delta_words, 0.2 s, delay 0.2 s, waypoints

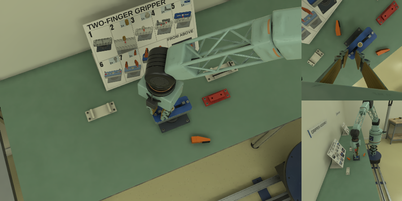R 21 1140 415, 0 100 -1, 85 0 -52, 32. Base. Camera 1244, -1 93 37, 100 1 0

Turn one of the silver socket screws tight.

R left 20 down 4 near 16 tipaway 1 close 14 B501500500
